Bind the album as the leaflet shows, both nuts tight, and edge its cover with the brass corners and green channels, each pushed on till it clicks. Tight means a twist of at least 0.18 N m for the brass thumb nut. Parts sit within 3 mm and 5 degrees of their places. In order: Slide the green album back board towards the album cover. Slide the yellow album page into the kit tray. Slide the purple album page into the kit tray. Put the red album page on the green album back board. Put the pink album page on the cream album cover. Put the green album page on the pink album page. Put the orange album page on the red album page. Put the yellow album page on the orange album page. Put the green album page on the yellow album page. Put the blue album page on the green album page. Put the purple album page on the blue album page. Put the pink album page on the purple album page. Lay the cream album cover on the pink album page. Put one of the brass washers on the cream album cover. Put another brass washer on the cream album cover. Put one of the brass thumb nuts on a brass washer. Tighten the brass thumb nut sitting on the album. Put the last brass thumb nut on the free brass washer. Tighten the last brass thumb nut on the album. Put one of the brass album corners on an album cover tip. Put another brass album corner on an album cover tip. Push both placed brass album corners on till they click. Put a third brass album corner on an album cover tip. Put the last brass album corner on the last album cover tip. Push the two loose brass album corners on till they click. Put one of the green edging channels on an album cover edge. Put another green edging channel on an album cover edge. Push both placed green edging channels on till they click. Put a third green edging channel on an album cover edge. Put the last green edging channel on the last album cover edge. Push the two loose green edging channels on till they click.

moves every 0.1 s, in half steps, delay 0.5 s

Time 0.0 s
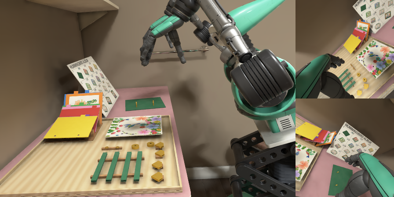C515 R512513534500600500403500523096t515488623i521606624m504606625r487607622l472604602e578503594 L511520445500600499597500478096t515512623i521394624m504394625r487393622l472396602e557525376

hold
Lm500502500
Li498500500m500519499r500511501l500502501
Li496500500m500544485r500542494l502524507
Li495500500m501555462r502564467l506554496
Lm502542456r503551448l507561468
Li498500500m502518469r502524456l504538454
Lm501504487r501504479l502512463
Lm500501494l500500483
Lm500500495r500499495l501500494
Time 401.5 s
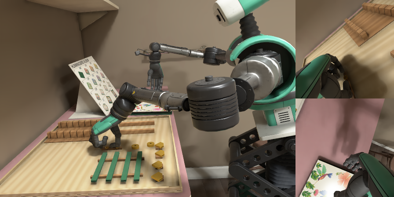C515 R499571583476577441523564573070t515504624i521589625m504589625r487590622l473590609e589537598 L459592443500600500600500495012t517472606i517434608m506456574r490460566l478461560e531534369

hold
Li500505500
Li500505500
Lt500499500
Lt500498500i500505500
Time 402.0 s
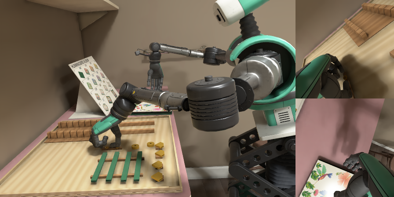C515 R499571583476577441523564573070t515504624i521589625m504589625r487590622l473590609e589537598 L459592443500600500600500495010t517470606i517434608m506456574r490460566l478461560e530534369

Lt500497500i500504500
Lt500497500i500504500
Lt500501500i500501500
Lt501499498i501503498m500500499r500500499l500500499
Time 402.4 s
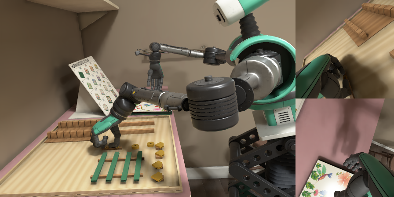C515 R499571583476577441523564573070t515504624i521589625m504589625r487590622l473590609e589537598 L459592443500600500600500495003t517467606i518440608m506456574r490460566l478461560e530534369

Lt501498498m500500497r500500497l501500497
Lt501496498i501504498
Lm500500497r500500497
Lm500500497r500500497l500500498
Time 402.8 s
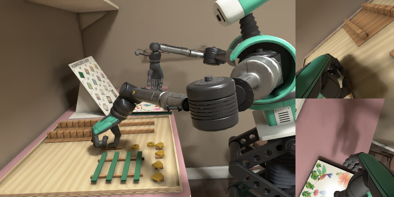C515 R499571583476577441523564573070t515504624i521589625m504589625r487590622l473590609e589537598 L459592443500600500600500495000t517465607i518443608m506456574r490460566l478461560e530534369

Lm500500497l500500498
Lm500500497r500500497l500500498
L500498500m500500497l500499498
L500484500
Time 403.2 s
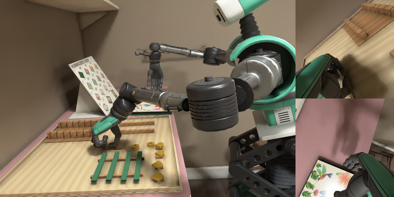C515 R499571583476577441523564573070t515504624i521589625m504589625r487590622l473590609e589537598 L459592443500600500600500495001t518466606i519444607m506456571r490460563l479461557e530534369

L503468505500502500500m500500497r500499498l500499498
L508460528500512500500
L514464555500524500500
L518476575500532500500m500499500r499499499
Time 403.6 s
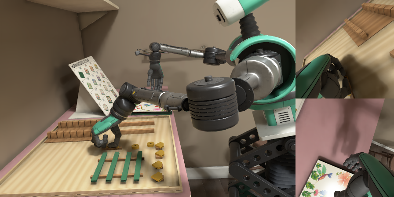C515 R499571583476577441523564573070t515504624i521589625m504589625r487590622l473590609e589537598 L459592443500600500600500495001t518466606i519444607m506456568r490460560l479460555e530534369

L522488584500536500500
L520494588500538500500e468498534
L521494586500538500500e467496538
L521494586500536500500e469498538
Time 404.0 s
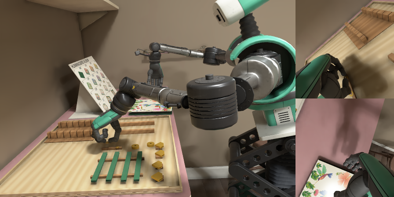C515 R499571583476577441523564573070t515504624i521589625m504589625r487590622l473590609e589537598 L460586447500600500599500489001t518466606i519444607m506456565r490459558l478459553e529533370

L523496587500536500500e467502544
L520494588502536501500
L521498586502536501500
L521496586502538501500
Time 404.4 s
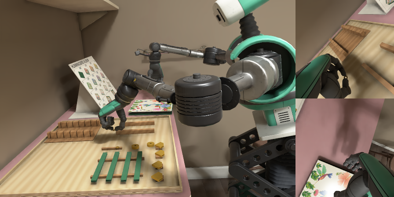C515 R499571583476577441523564573070t515504624i521589625m504589625r487590622l473590609e589537598 L465583465500600500593500463001t518466606i519444607m506455565r490458557l478459552e522533378

L524498585500538500500
L521500586502536501500e475500559
L521500586502536501500
L521500586502536501500
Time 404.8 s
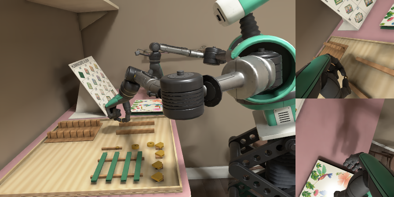C515 R499571583476577441523564573070t515504624i521589625m504589625r487590622l473590609e589537598 L469583484500600500580500440001t518466606i519444607m506455565r490458557l478459552e515533388

L521504586502536501500
L519504586502536501500
L520504588501536503500e488504578
L520504588499536502500e493504582
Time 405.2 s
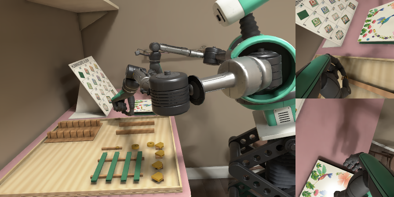C515 R499571583476577441523564573070t515504624i521589625m504589625r487590622l473590609e589536598 L474583503500600500560500420001t518466606i519444607m506455565r490458557l478459552e510534401

L521504586500536500500e500508586
L521504586502536501500e506512588
L521506580502534501500e511512585
L514506550502522501500e510508555
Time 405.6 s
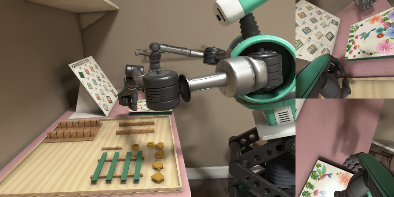C515 R499571583476577441523564573070t515504624i521589625m504589625r487590622l473590609e589537598 L479583521501600500536500407001t518466606i519444607m506455565r490458557l478459552e507536418

hold
hold
hold
hold
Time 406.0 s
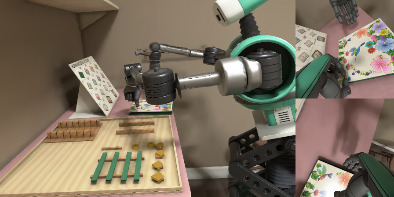C515 R499571583476577441523564573070t515504624i521589625m504589625r487590622l473590609e589537598 L483584538500600499513499401001t518466606i519444607m506455565r490458557l478459552e507537432

hold
L508506502
L513512504
L511512504
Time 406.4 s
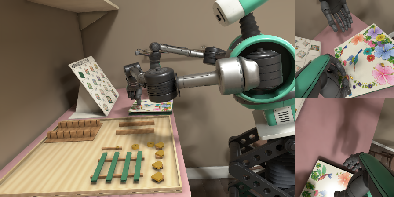C515 R499571583476577441523564573070t515504624i521589625m504589625r487590622l473590609e589537598 L485585544500600500503500400001t518466606i519444607m506455565r490458557l478459552e508538439

L506508502
L503506499
L501506498
L500508500
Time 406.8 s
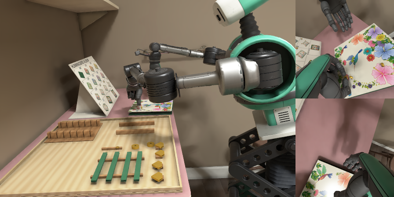C515 R499571583476577441523564573070t515504624i521589625m504589625r487590622l473590609e589537598 L486586544500600500504500400001t518466606i519444607m506455565r490458557l478459552e508538439

L500508500
L500508500
L500508500
hold
